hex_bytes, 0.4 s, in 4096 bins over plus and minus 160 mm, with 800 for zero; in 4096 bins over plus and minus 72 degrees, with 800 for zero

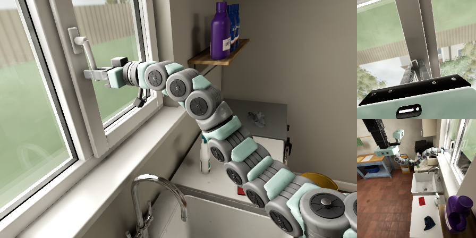R -277 172 675, -90 4 43, -43 1 -90, 19. Base. Camera 1694, -3 46 89, 100 6 0

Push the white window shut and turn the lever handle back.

7F88947FE7F88018C0FF37FE801800
